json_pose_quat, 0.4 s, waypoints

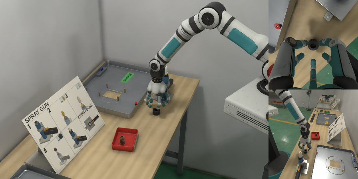R 619 151 69, 0 0 -100, -100 -4 0, 60, tips 0 -38 147, 36 -11 146, 22 31 146, -22 31 146, -36 -12 146. Camera -486 1318 1191, 62 -57 -54, -67 -74 -1
{"arm": {"position": [0.619, 0.151, 0.069], "rotation": [0.001, 0.722, -0.692, 0.001], "gripper": 0.060, "thumb": [0.000, -0.038, 0.147], "index": [0.036, -0.011, 0.146], "middle": [0.022, 0.031, 0.146], "ring": [-0.022, 0.031, 0.146], "little": [-0.036, -0.012, 0.146]}}

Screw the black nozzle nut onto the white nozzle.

{"arm": {"position": [0.619, 0.150, 0.060], "rotation": [-0.001, 0.721, -0.693, 0.000], "gripper": 0.058, "thumb": [0.000, -0.036, 0.147], "index": [0.035, -0.011, 0.146], "middle": [0.021, 0.030, 0.146], "ring": [-0.021, 0.030, 0.146], "little": [-0.035, -0.012, 0.146]}}
